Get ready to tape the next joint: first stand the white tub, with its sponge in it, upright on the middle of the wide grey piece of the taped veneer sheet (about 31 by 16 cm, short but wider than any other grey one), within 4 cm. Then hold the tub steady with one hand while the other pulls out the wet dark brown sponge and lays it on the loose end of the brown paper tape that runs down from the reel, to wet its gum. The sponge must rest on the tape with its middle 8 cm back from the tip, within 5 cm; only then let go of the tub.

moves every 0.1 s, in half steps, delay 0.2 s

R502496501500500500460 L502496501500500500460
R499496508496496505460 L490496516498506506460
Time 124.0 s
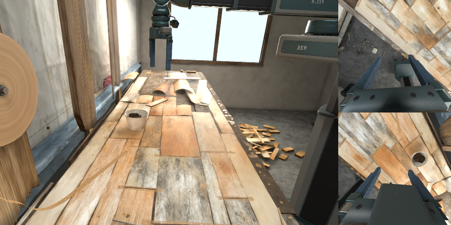C521 R493533458500600500431500573080e518470460 L576533280500600500431500572080e594470298

R493496521494488511460 L473496542494518513460
R487494533490482516460 L457494564492528518500
R483492537487480519460 L450492574491530520500
R483490537485478520473 L447490575492532523460
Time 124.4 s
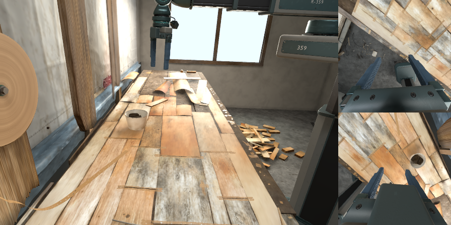C521 R491533461495600497427499569056e519470462 L572533285494600498437498578079e594470303

R483488537485478520500 L447488577494532523465
R485484537483478520500 L447484577494532525500
R485482537483478518500 L446482579495532526500
R485480539483478518500 L447480581498534525500
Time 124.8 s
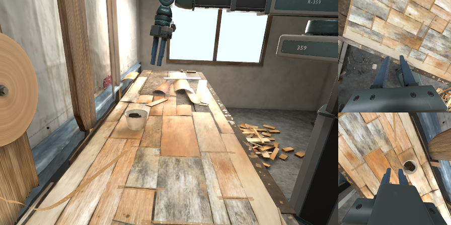C521 R488531468483597485418495557022e523470475 L561531301478597495457495590023e594470318

R483478537482478517500 L448478579500534525500
R485476537480478514500 L445476581500532525500
R488474536480478514500 L447474581502532524500
R488472536480478514500 L448472584504534525500
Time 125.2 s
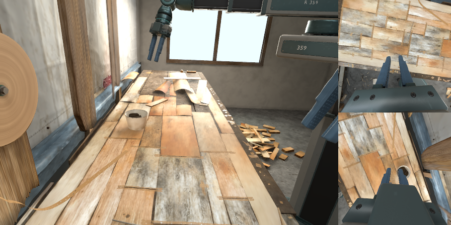C521 R484528476475592469411491544022e524470489 L549528317460592501481491598022e595470330

R490470537480478514500 L449470582504534525500
R490466537479478512500 L448468584506532525500
R490464537477478511500 L450466585509532524500
R488464536477478511500 L451464583509532522500
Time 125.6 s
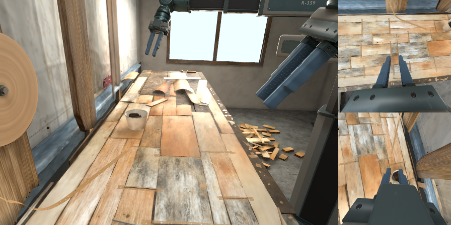C521 R481524483473585455406488532022e522470504 L538524332449585512503488599022e592470339

R490462535478478509500 L451462583511534523500
R491462533478478508500 L454462580512532521500
R494462532478480508500 L459462577513530519500
R496472524485486506500 L473470556510522514500
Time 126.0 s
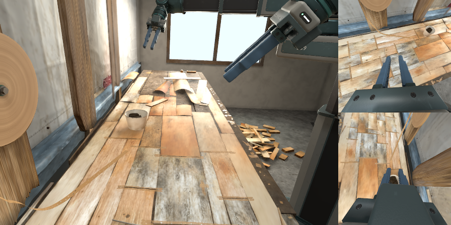C521 R478517490476574438403484519022e517470520 L527517350441575530528485595022e587470344

R501484511 L489482526
L501492504501502503500
hold
hold
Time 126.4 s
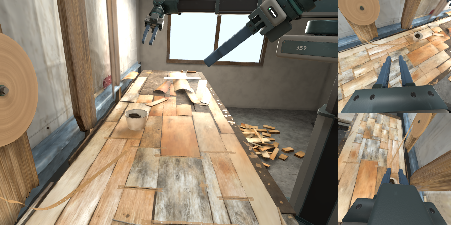C521 R477512495480566428402482511022e512470530 L520512361440567544544482588022e581470346

hold
hold
L506496500
hold
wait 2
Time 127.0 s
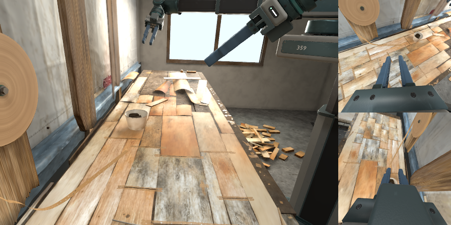C521 R477512495480566428402482511022e512470530 L521512361439566544544482588022e582470346

L504498499
R504502499e499506502 L504502499e500506500
R504510499e499516502 L504512499e500516500
R504520501e497526501 L503522499e500526500
R502528501e497534501 L502530501e500534500
R502536501e497540501 L502536501e499540502
